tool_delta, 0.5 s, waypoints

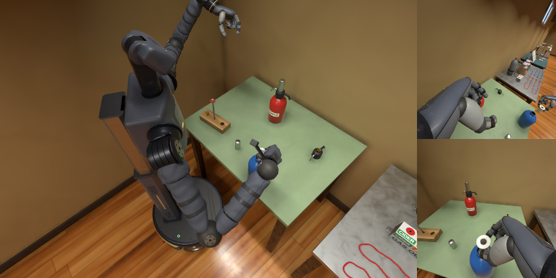R 155 888 585, -33 79 51, 83 -1 56, 9, tips 16 30 124, 16 63 125, 7 45 62, -10 43 56, -22 42 51. L 53 593 1071, 11 70 -70, -99 1 -15, 29, tips 15 -16 124, 15 -76 126, 7 -44 74, -10 -40 66, -21 -39 59. Base. Camera 1933, -7 79 61, 100 9 0

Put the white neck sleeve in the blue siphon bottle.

R502515523500500500491t501510497i502489497m500500500r500500500l501500500 L499501500500500500499t500500500i500500499m500500500r500500500l501501500 B500500500
